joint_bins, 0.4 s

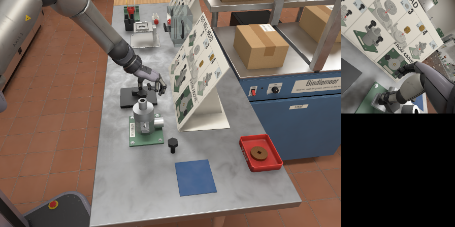R joints 135 -4 13 103 98 34 -59, 543 -121 925, 0 0 -100, 78 -62 0, 53, tips 18 3 104, 20 68 105, 5 68 105, -8 34 55. Torso joints 781. Base. Camera 170 -750 1491, 43 60 -68, 81 -59 -1

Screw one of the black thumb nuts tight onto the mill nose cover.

134 130 120 140 118 119 137 128 127 131 128 128 128 128 128 128 128 128 128 128 127 128 128 128
